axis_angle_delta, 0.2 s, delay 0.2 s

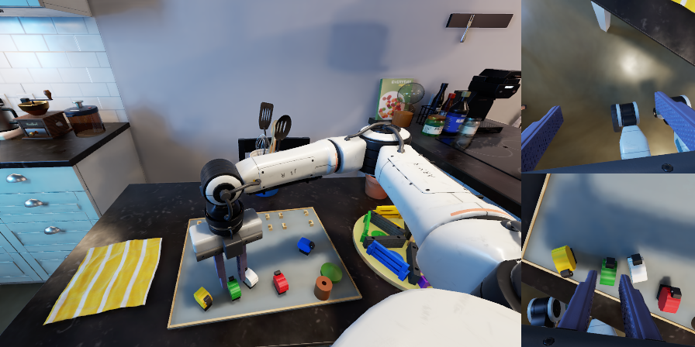R 394 -207 78, 0 0 -100, -30 -95 0, 31. L 396 194 200, 0 0 -100, 0 -100 0, 128. Base. Head -42 31. Camera 137 -60 526, 64 -57 -51, -67 -74 0

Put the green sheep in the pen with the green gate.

right position: 0.1 0.0 -0.7; rotation: 0.48 -0.85 0.23 0.4
left position: 0.0 0.0 0.0
